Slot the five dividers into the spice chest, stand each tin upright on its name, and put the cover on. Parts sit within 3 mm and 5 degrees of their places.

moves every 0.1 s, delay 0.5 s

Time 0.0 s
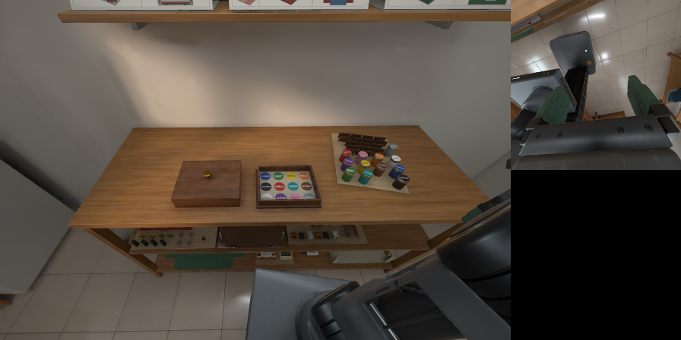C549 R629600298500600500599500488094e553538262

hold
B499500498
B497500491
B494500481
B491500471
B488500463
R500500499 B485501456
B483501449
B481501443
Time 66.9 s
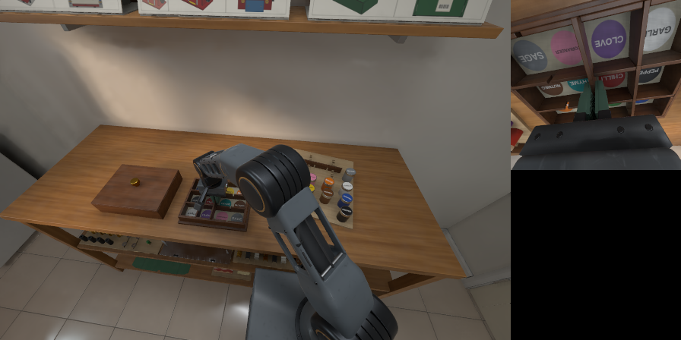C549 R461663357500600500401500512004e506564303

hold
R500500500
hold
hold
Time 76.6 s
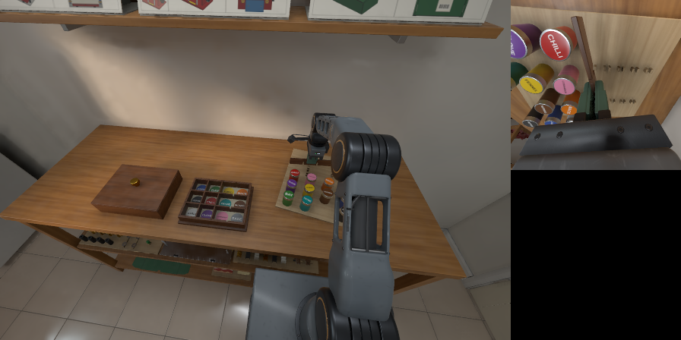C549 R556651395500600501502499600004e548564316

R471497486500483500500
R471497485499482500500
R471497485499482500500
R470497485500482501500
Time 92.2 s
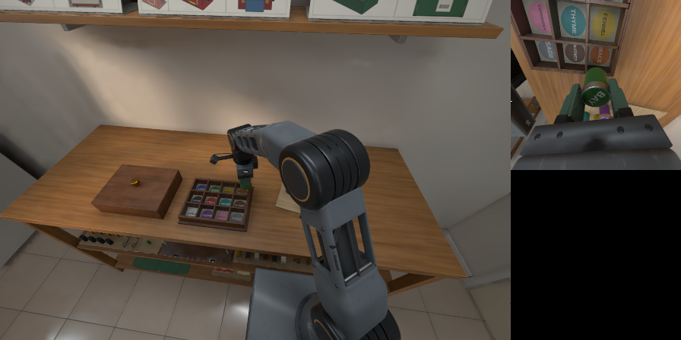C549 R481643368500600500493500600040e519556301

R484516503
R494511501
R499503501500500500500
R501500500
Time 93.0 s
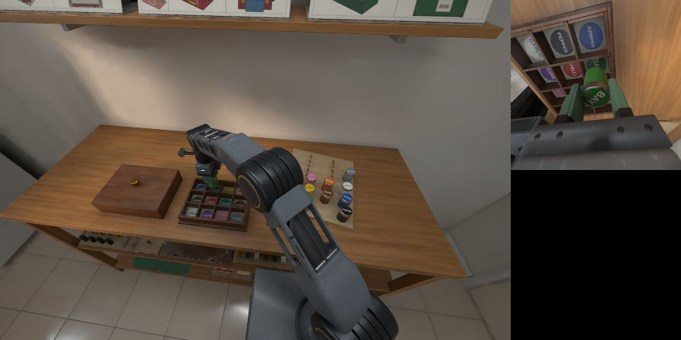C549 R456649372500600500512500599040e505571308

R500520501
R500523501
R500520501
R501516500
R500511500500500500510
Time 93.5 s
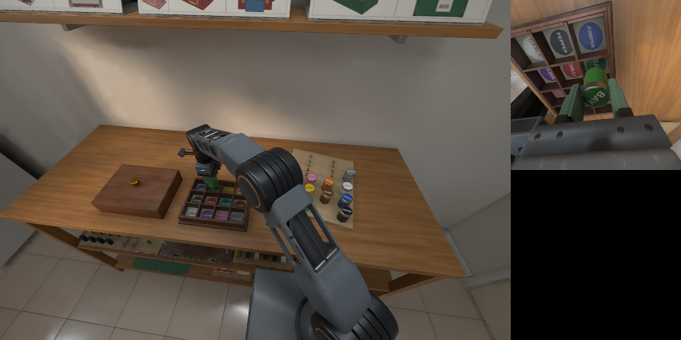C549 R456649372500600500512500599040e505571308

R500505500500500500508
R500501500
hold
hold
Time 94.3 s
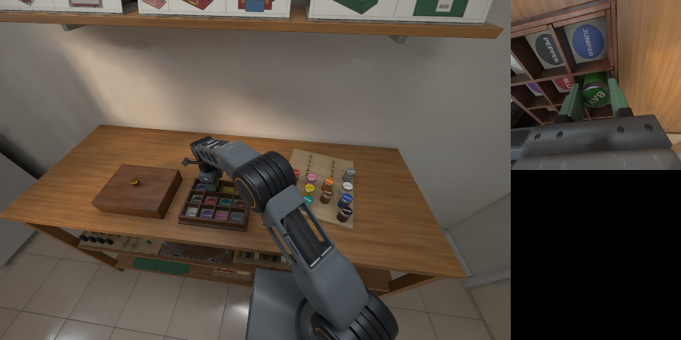C549 R456661373500600500512500599045e503576311

R503476500500500500509
R515469500500502500500
R528470500500505500500
R535477500500510500500
R536487499499515500500
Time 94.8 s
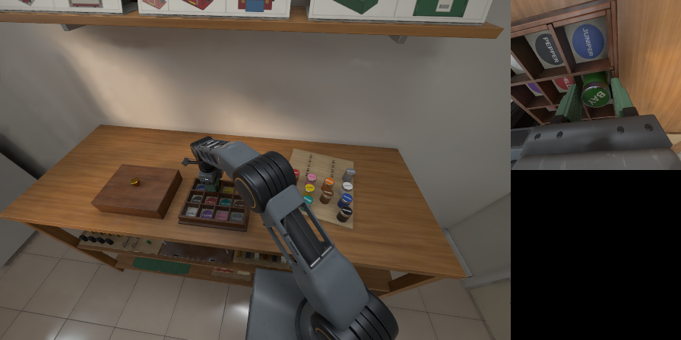C549 R456657373500600500512500599048e504575310

R535493500499517500500
R535495501500518500500
R535497500500518499500
R535499499500518499500
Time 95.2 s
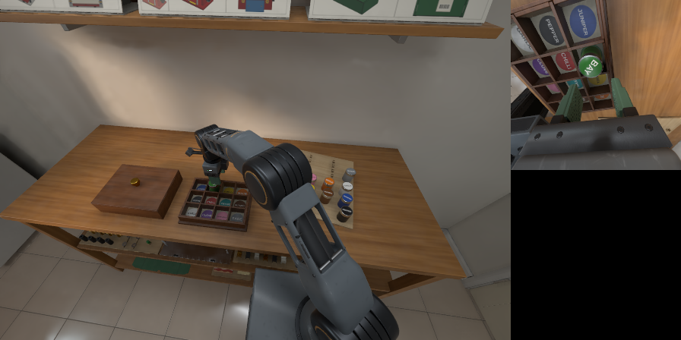C549 R466647373500600500521500598048e511565307

R534500500500518500500
R535500500500518500500
R535500500500518500500
R534501500500518499500
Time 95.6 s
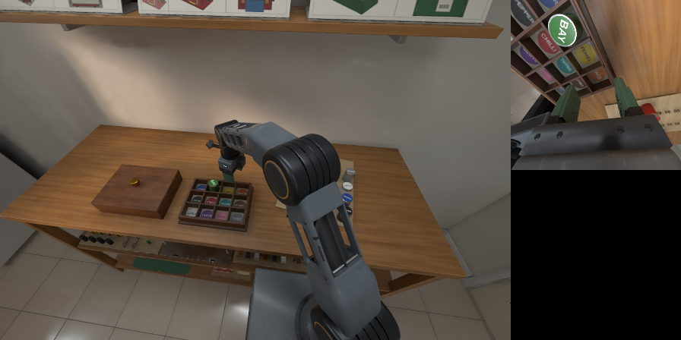C549 R482644373500600500546500589057e519559304

R534501500500517499500
R535500500500517500500
R535500500500518500500
R534501500500518500500
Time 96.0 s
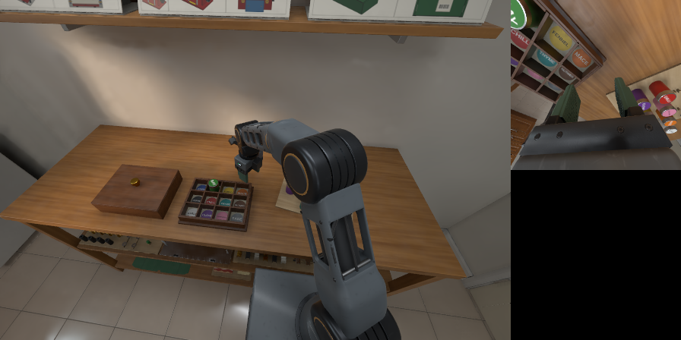C549 R497644373499600500569500573057e526554302

R534502501500518500500
R535504500499517500500
R537508500500514499500
R537513501500511499500
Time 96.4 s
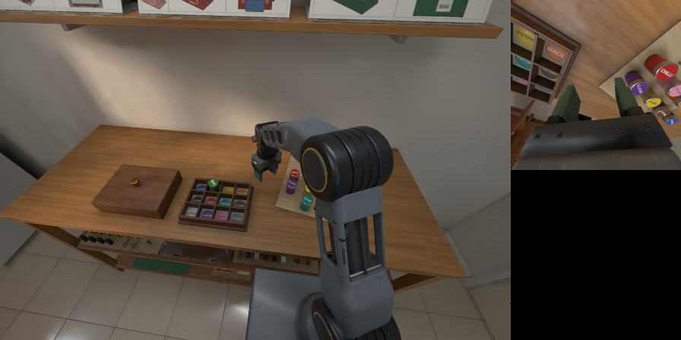C549 R513645373500600500586500551057e532552301

R528517500500507500500
R516519500
R506512500
hold
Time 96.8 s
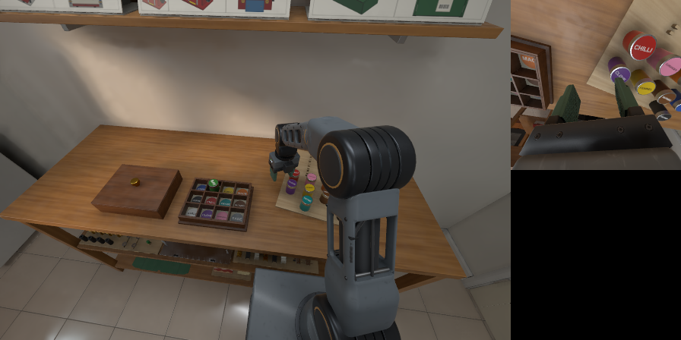C549 R531647373500600500597500526057e538551301

hold
hold
hold
R500508501
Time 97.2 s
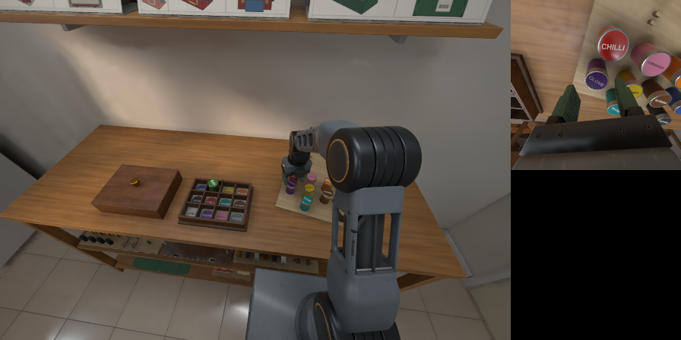C549 R537653373500600500598500522057e541553304

R500515501
R500516501
R500513500500499499460
R500510500500499499460
R500508500500500500460
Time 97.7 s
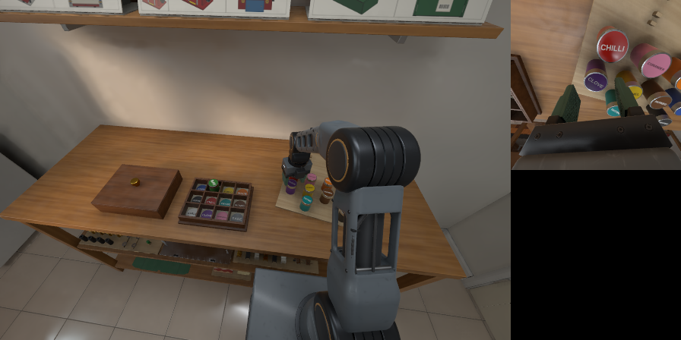C549 R537655373500600500598500522057e541553305

hold
hold
R500500500500500500460
R500500500500500500490
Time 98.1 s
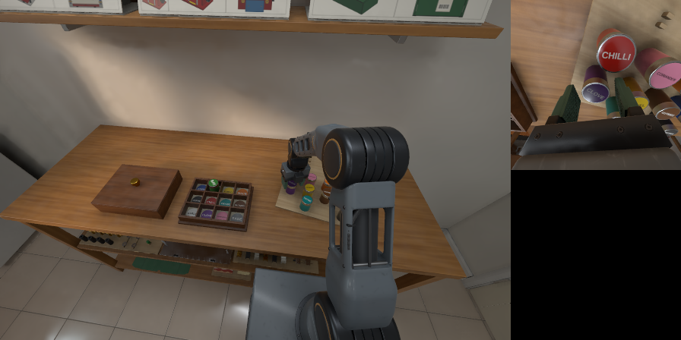C549 R537661373501600500597499523057e541556308

R500500500500500500490
R500500500500500500490
hold
hold
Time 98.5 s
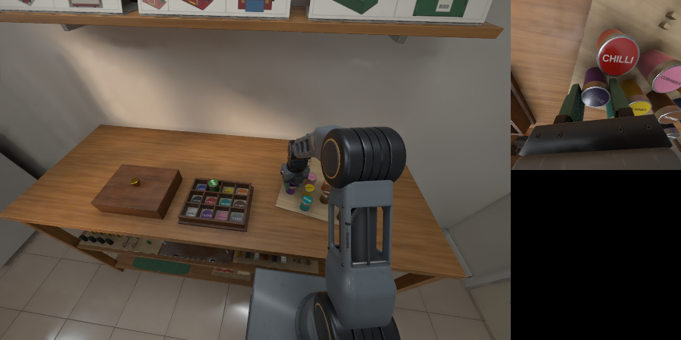C549 R537662373500600500597500523040e541556308

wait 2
R498489499
R493478498
R481473493500497500500
R470474489500493500500
R465479487500488500500
R465486487500484500500
R466491488499483500500
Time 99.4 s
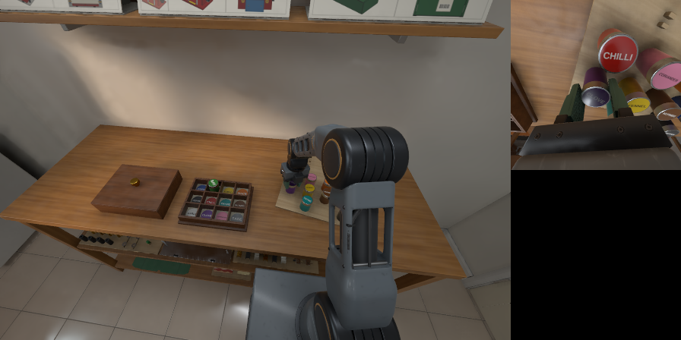C549 R535657373500600500597500523040e540554306

R465493488499482501500
R464494487500482501500
R464495487500482500500
R465496487500483500500
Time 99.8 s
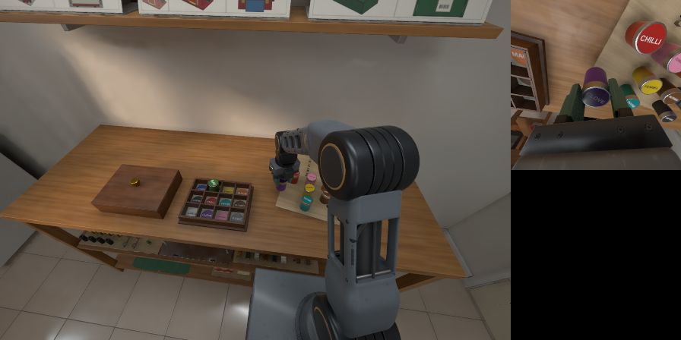C549 R521648368501600500592499539040e535550298

R465496488500483501500
R465496487500482501500
R464497487500482500500
R464497487500483500500
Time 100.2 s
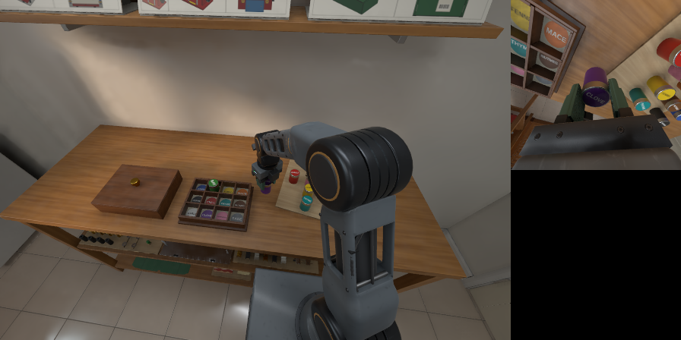C549 R505645362501600500578499563040e530549295

R464497487500483500500
R465497487500482500500
R465497488500482500500
R464497488499483501500
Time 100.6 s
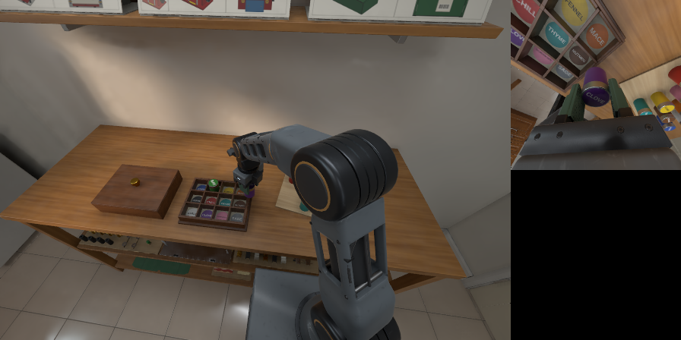C549 R489644356501600500558499581040e525549292

R464499487499484501500
R462503486500486500500
R461508486500489500500
R471513490
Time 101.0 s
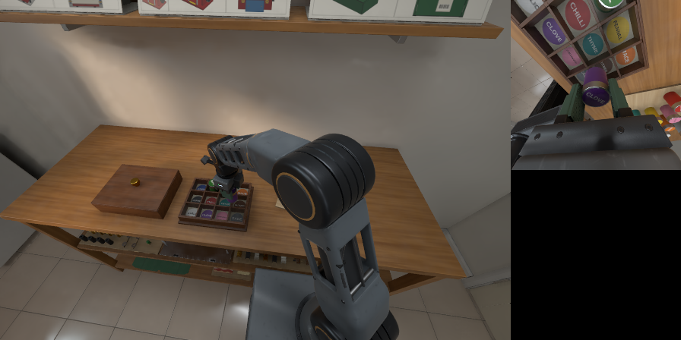C549 R473643350501600501534499594040e518550291

R484516495500498501500
R495511498
hold
hold
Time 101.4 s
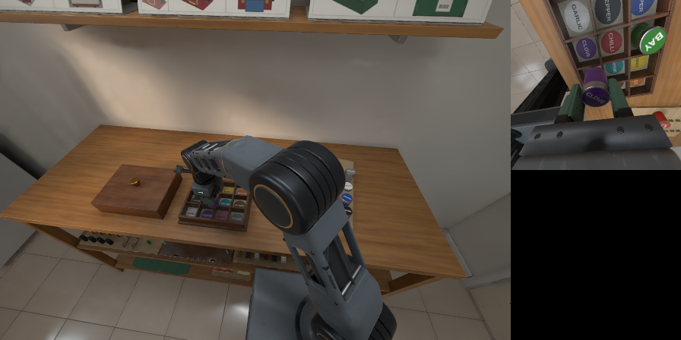C549 R455645344501600500512500599040e510554291

hold
hold
R499510501500501500500
R499520502
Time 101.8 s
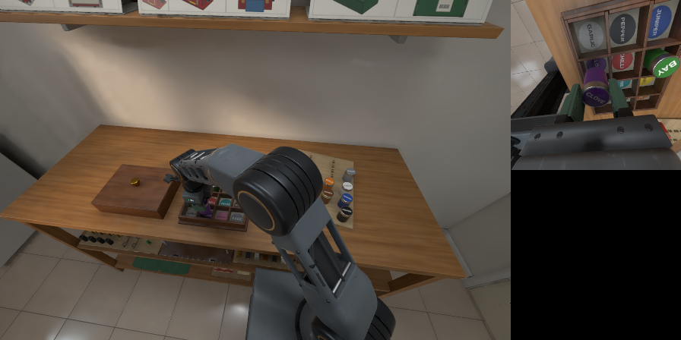C549 R452649343500600500511500599040e507556292

R499523502
R500521500501500500500
R500515499
R500510500500500500510
R500505501500500500508
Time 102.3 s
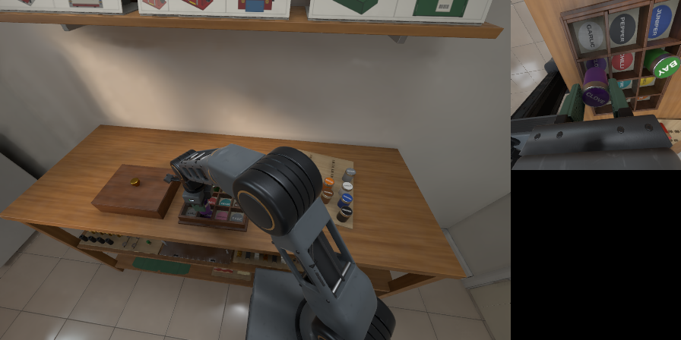C549 R452652343500600500512500599040e505558293

R501502500
hold
hold
hold
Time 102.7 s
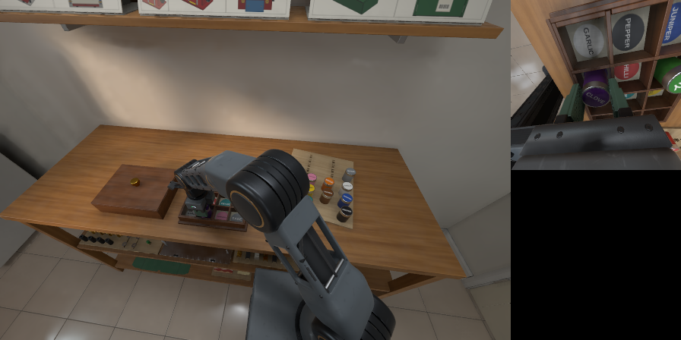C549 R452660343500600501512499599040e503561295

R500488500
R502476501500500500509
R513469506500501500500
R526470512500502500500
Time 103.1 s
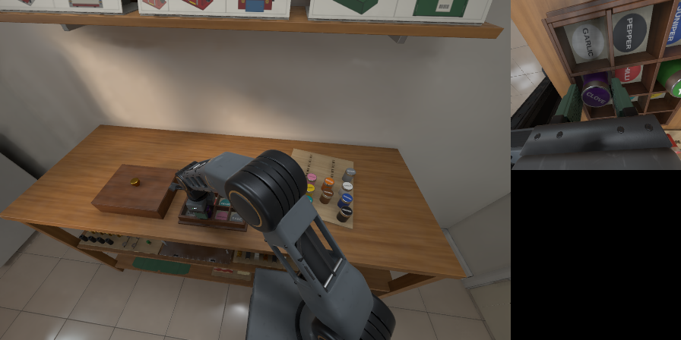C549 R452661343500600501512499599048e503561295

R536476518500505500500
R543485521500509500500
R546492522499511500500
R546496522499512500500
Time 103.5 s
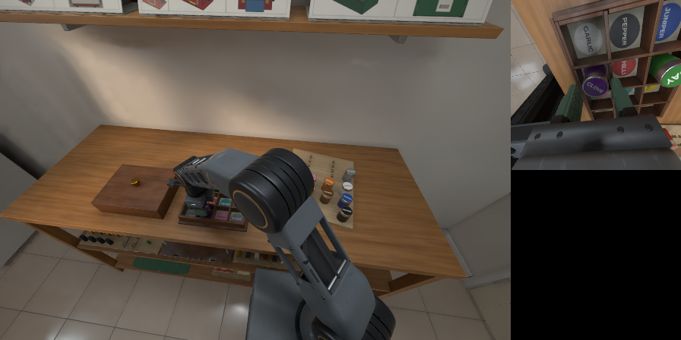C549 R454652344500600501513499599048e507557293

R546498522500513499500
R546500522500512499500
R546501523500512500500
R547501523500513500500
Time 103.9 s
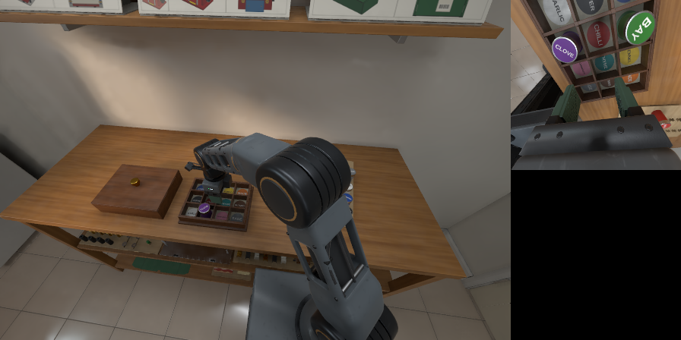C549 R472645353500600500525500597057e517552294

R546501522500512500500
R546501522500512499500
R546501523500512499500
R546501523501512500500
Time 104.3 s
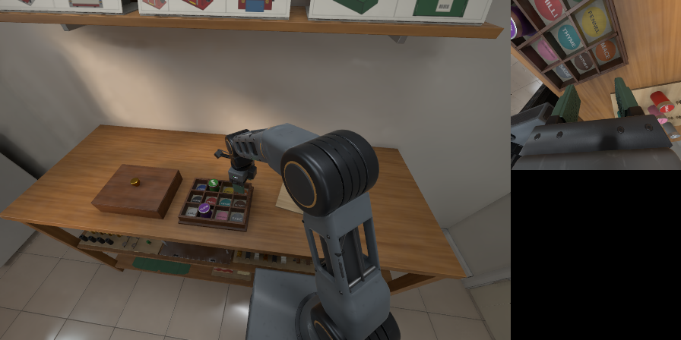C549 R493644363500600500543500590057e525551297

R546502523501512500500
R546503523500512499500
R544508522500509499500
R540513519500506500500
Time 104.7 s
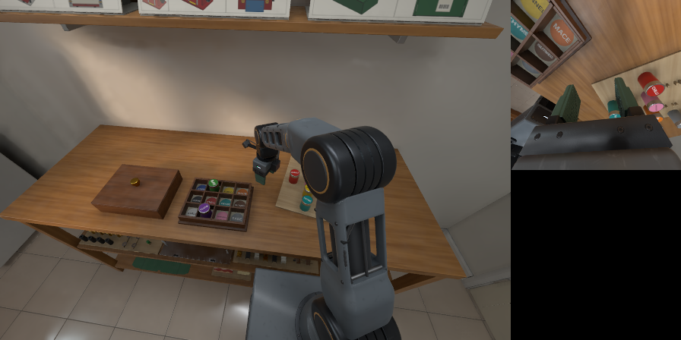C549 R514645373500600499559501581057e532552302

R527517513
R513519507
R504512503
hold
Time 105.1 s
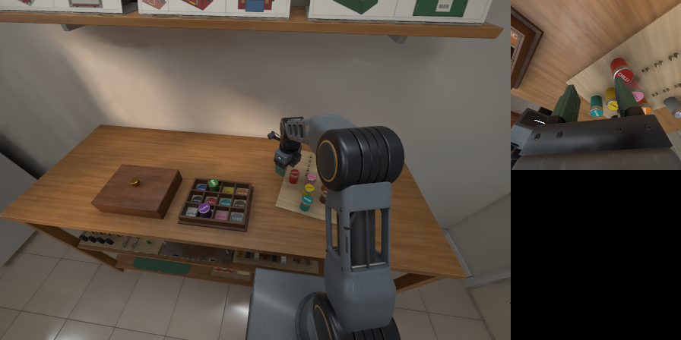C549 R534647383500600500572500570057e540556308

hold
R500500499
hold
R500500500
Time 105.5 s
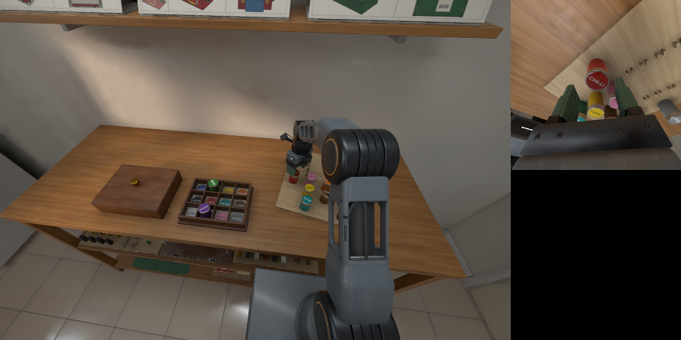C549 R542654387500600500573501568057e543561313

hold
hold
R500508501
R500515502
R500516502
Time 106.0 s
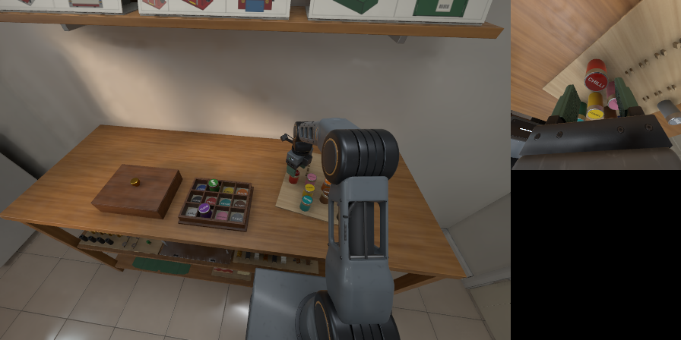C549 R542654387500600500573500568057e543561313

R500512501501501500460
R500510500501501500460
R500508500500500500460
R500505500
R500501500500500500460
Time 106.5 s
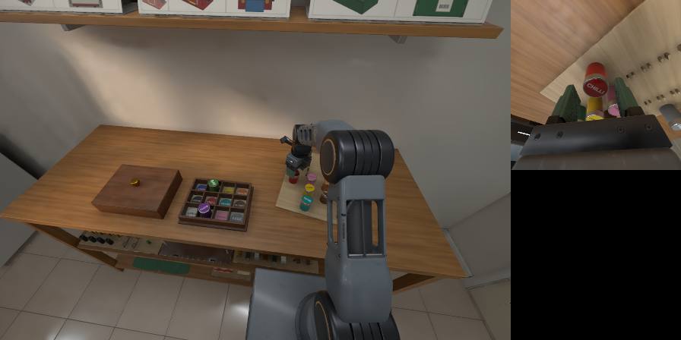C549 R542659388500600500573500568057e543563315

R500500500500500500460
R500500500500500500490
R500500500500500500490
R500500500500500500490
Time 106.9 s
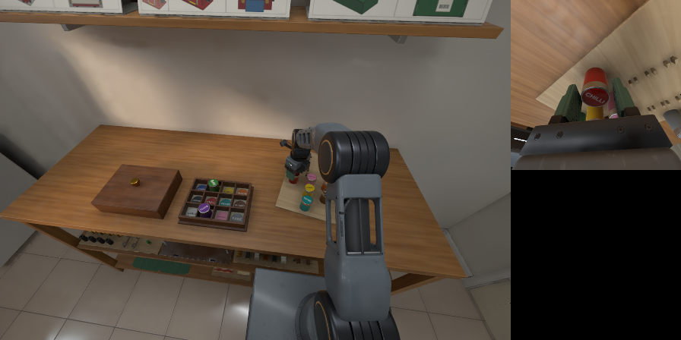C549 R542662388500600500574500568041e543564317

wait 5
R498489499
R493477497
R480471493500498500500
R467471488500495500500
R459476485500491500500
R455482484500488500500
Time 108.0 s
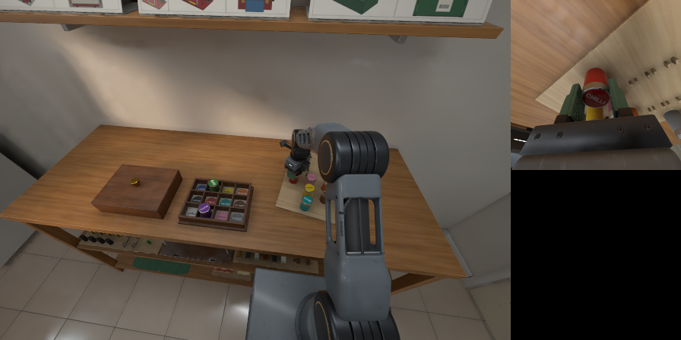C549 R541660388500600500574500568040e543563316

R453487484499487500500
R451490483499487500500
R451492483500487500500
R451493483500487501500
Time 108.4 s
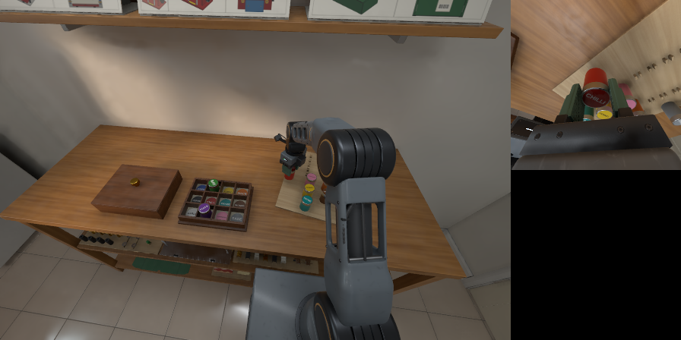C549 R528648383500600501568499573040e538557308

R451493483500487501500
R451492483500487500500
R451493483500487500500
R451493484499487501500
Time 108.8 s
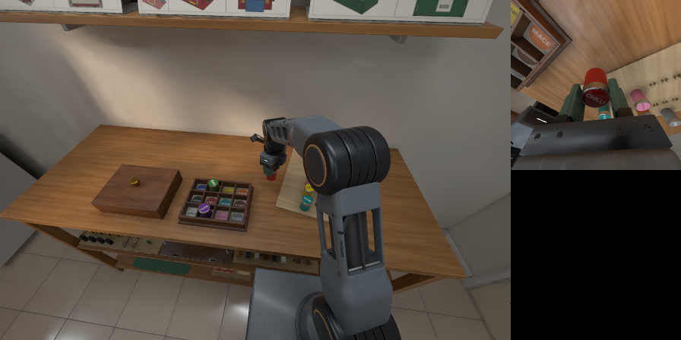C549 R507643376501600500552499585040e529554303

R451494484499486501500
R451495483500487500500
R452500483500490500500
R456505485500493501500
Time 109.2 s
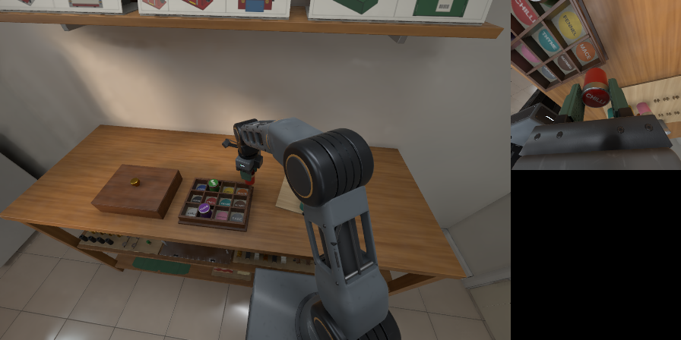C549 R488641369501600500537499593040e521554299

R470512490
R483516494
R493511498
R499503500
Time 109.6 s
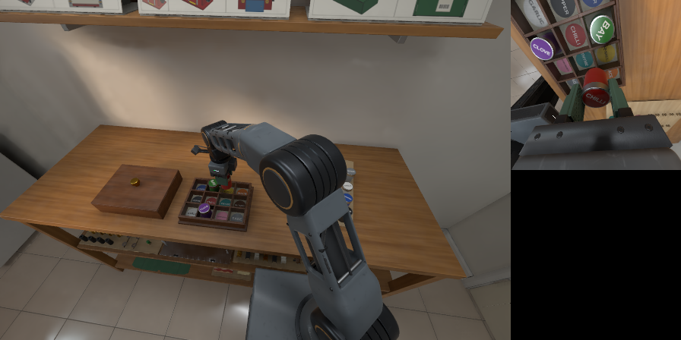C549 R463639361500600500516500599040e512557298

R501500500
hold
hold
R501509501
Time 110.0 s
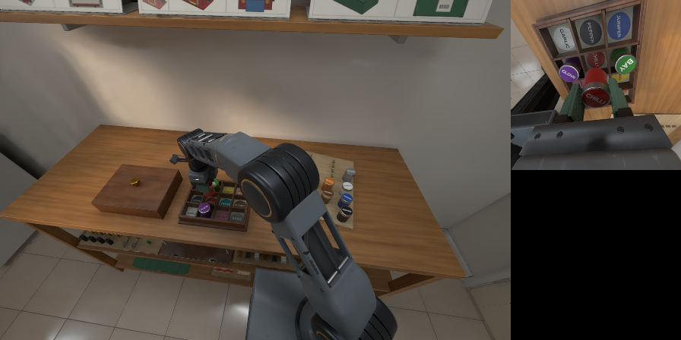C549 R454644357500600500513500599040e507561299

R500519502
R500525502
R500525501
R500523500501499500500
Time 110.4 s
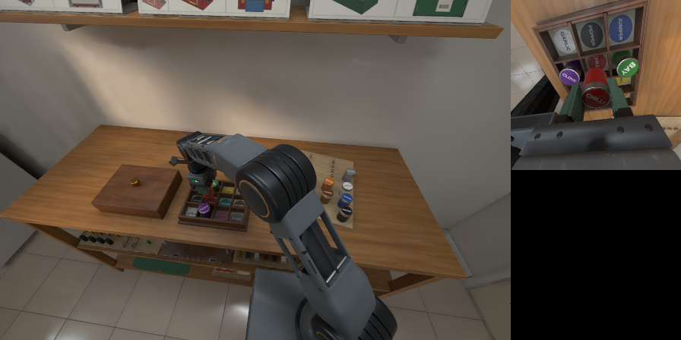C549 R454644357500600500513500599040e507561299

R500518500
R500513500500500500500
R500509500500501500510
R500505500500500500508
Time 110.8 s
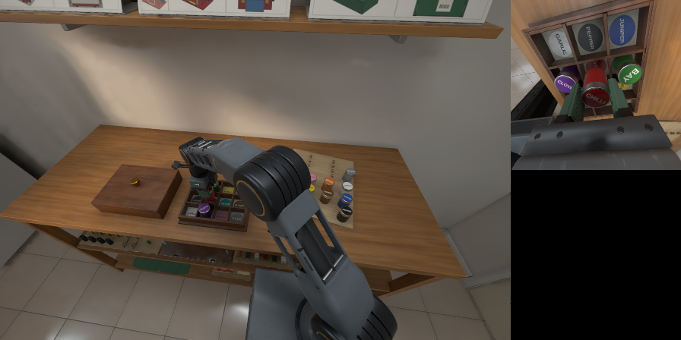C549 R454653358500600500513500599040e505564301

hold
hold
hold
hold
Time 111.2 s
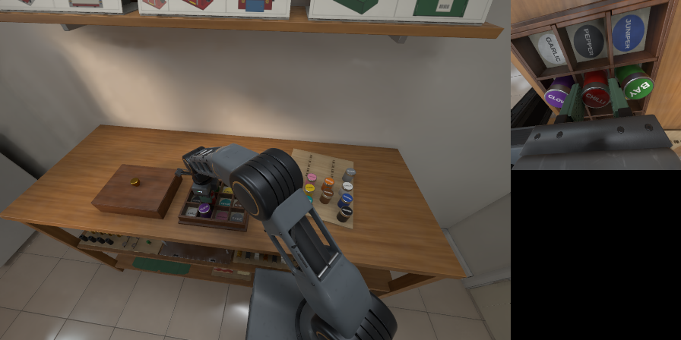C549 R454660358500600500513500599040e503567303

hold
hold
R501488500
R503475500500501500509
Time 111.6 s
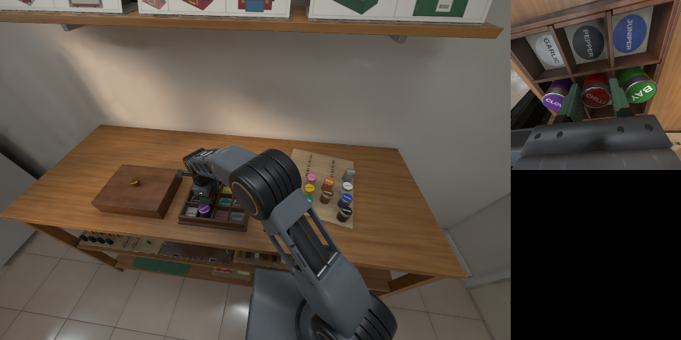C549 R454661358500600500513500599048e503567303

R516469499500502500500
R530469499500504500500
R539476498500509500500
R542486497500515500500
R543493497499518500500
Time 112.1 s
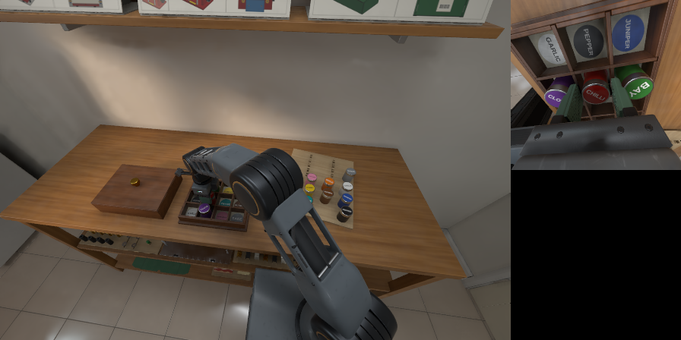C549 R455654358500600501513499599048e505565301

R542496497499518500500
R541498498500518499500
R542499498500518499500
R542500498500518500500
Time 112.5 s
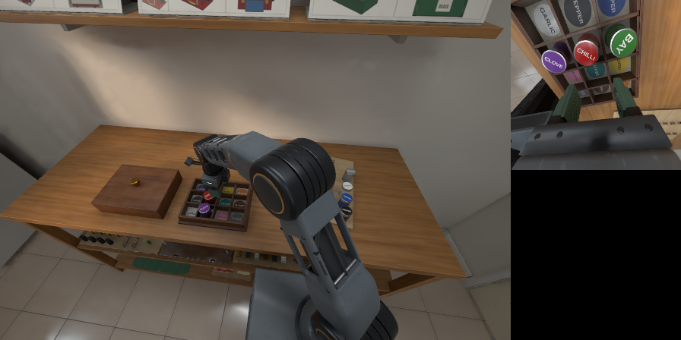C549 R470645357499600501527499596057e515554296

R542501497500518500500
R541501497500518499500
R541501498499518499500
R541501498500518500500
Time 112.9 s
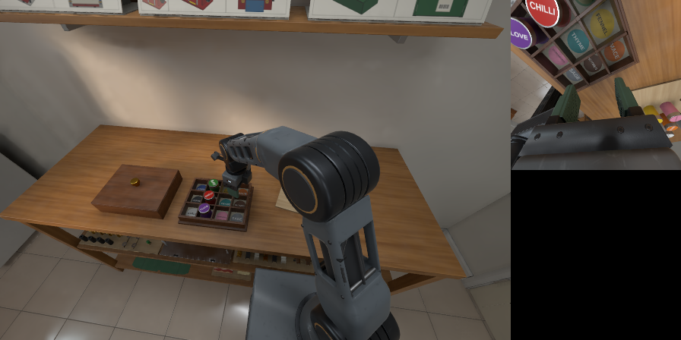C549 R488644356500600501552500585057e524549293

R542501498500518500500
R542500497500518500500
R541501498500518499500
R541502498500518499500
